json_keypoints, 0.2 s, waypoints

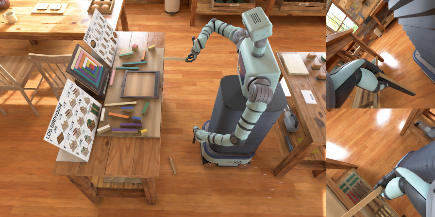R 423 -292 907, 78 -17 -61, -63 -13 -77, 0, tips -1 39 101, 18 40 105, 3 48 106. L 331 116 510, 3 -13 -99, -25 96 -13, 4, tips 13 -30 105, 20 -48 106, 4 -46 105. Base. Camera 548 1028 2048, 2 -60 -80, -100 -3 -1
{"right": {"points": [329.7, -271.6, 980.0, 429.1, -290.8, 914.7, 416.5, -293.3, 899.4], "thumb": [-1.0, 39.2, 100.7], "index": [18.4, 40.4, 104.7], "middle": [3.2, 47.6, 106.4]}, "left": {"points": [327.7, 131.9, 628.8, 327.9, 128.2, 508.2, 334.1, 104.8, 511.4], "thumb": [12.9, -29.8, 104.7], "index": [19.6, -48.1, 105.7], "middle": [3.9, -45.6, 105.1]}, "base": [0.0, 0.0, 0.000]}

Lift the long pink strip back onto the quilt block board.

{"right": {"points": [362.4, -277.9, 971.2, 465.4, -293.6, 910.8, 453.6, -297.5, 895.1], "thumb": [22.0, 53.8, 96.0], "index": [15.9, 26.0, 97.5], "middle": [3.6, 39.4, 101.9]}, "left": {"points": [327.9, 132.0, 628.8, 328.7, 126.1, 508.5, 333.7, 106.9, 511.2], "thumb": [18.3, -50.6, 96.5], "index": [15.9, -27.9, 96.0], "middle": [3.9, -44.9, 104.7]}, "base": [-0.1, -0.1, 0.000]}
